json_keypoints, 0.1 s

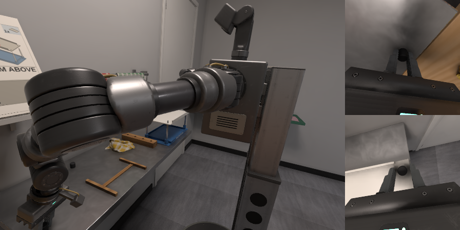R 548 -471 170, 41 0 -91, -1 -100 0, 34. L 476 553 16, 25 4 -97, -17 99 0, 21. Base. Camera 9 768 487, 36 -89 -28, -92 -39 7
{"right": {"points": [498.5, -470.7, 279.6, 548.2, -443.9, 170.3, 547.7, -498.4, 170.3]}, "left": {"points": [445.6, 548.0, 132.2, 472.6, 573.2, 16.2, 479.5, 533.2, 16.2]}, "base": [0.0, 0.0, 0.000]}

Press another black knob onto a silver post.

{"right": {"points": [498.7, -470.9, 278.7, 548.4, -444.2, 169.4, 547.8, -498.6, 169.4]}, "left": {"points": [445.5, 548.0, 132.0, 473.1, 569.8, 16.1, 478.8, 536.6, 16.1]}}
